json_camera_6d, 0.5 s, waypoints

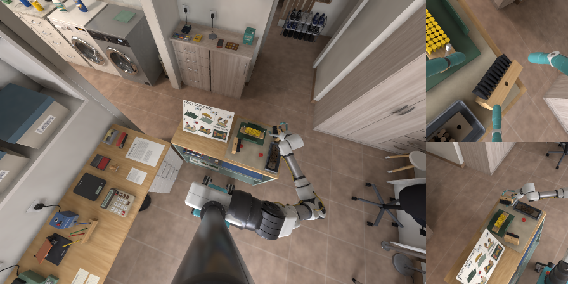R 512 -91 1130, 7 -32 95, 98 -13 -11, 104, tips 0 -59 200, 50 29 199, -51 29 200. Base. Camera 1186, -1 -36 -93
{"arm": {"position": [0.512, -0.091, 1.130], "rotation": [-0.160, -0.939, -0.304, 0.985, -0.131, -0.113], "gripper": 0.104, "thumb": [0.000, -0.059, 0.200], "index": [0.050, 0.029, 0.199], "middle": [-0.051, 0.029, 0.200]}, "base": [0.000, 0.000, 0.000]}

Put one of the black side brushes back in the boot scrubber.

{"arm": {"position": [0.560, -0.071, 1.137], "rotation": [0.056, -0.888, -0.457, 0.995, 0.088, -0.049], "gripper": 0.104, "thumb": [0.000, -0.060, 0.200], "index": [0.050, 0.029, 0.199], "middle": [-0.051, 0.029, 0.200]}, "base": [0.000, 0.000, 0.000]}
